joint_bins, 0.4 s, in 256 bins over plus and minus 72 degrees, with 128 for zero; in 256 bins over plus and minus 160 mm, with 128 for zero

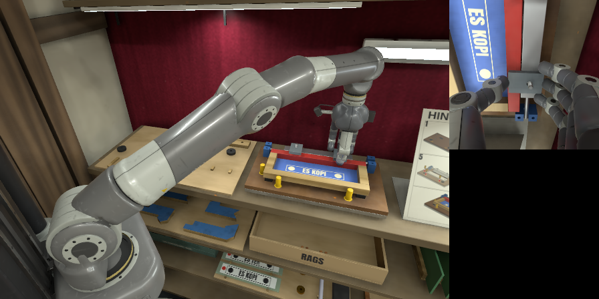R joints 12 57 27 44 -52 99 -62, 796 -15 85, 1 2 -100, 78 63 1, 54, tips 0 -37 176, 30 31 177, 0 40 179, -30 30 177. Torso joints 628. Camera 116 -448 582, 42 73 -54, 85 -52 -5

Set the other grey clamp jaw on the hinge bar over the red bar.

128 128 128 128 128 128 128 103 128 120 129 128 131 128 128 137 129 128 131 128 128
